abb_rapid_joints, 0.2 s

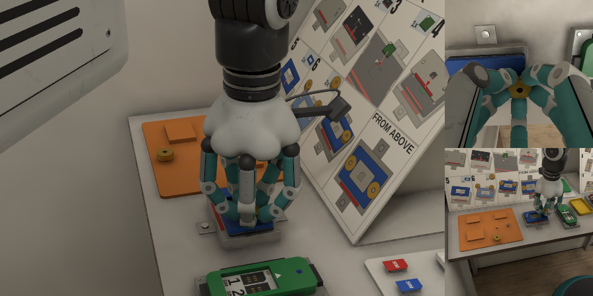R joints 11 53 120 1 7 -170, 448 -75 50, 1 0 -100, -92 38 0, 19, tips 0 -17 146, 17 -6 146, 11 15 146, -10 14 146, -16 -5 146. Torso joints 851. Camera -45 -233 427, 81 31 -50, 36 -93 -1
MoveAbsJ [11.2,53.0,120.1,1.0,6.5,-169.6], vmax, fine, tool0;
g_MoveTo 18.9;
Set_thumb [0.0,-16.6,146.5];
Set_index [17.1,-5.5,145.9];
Set_middle [10.9,14.5,146.4];
Set_ring [-10.2,14.3,146.0];
Set_little [-16.0,-5.2,146.3];
Set_torso [850.6];

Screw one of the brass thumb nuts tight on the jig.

MoveAbsJ [11.3,53.5,119.8,1.1,6.3,-169.8], vmax, fine, tool0;
g_MoveTo 4.3;
Set_thumb [0.0,-3.1,139.0];
Set_index [2.1,2.5,135.9];
Set_middle [0.8,-2.2,135.5];
Set_ring [-1.0,-1.5,135.3];
Set_little [0.0,2.8,136.3];
